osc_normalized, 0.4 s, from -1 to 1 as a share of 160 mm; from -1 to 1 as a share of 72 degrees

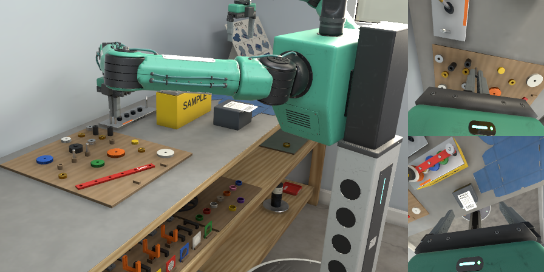R 488 -111 1185, 0 0 -100, 0 -100 0, 110. L 622 388 956, 0 0 -100, -97 -24 0, 7. Base. Camera -630 1278 1496, 63 -68 -38, -72 -69 3

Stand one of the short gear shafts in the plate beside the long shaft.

[0.002, -0.003, -0.001, 0.000, 0.000, 0.000, -1.00, 0.414, -0.471, 0.023, 0.000, 0.000, 0.000, 1.00, 0.000, 0.000, 0.000]
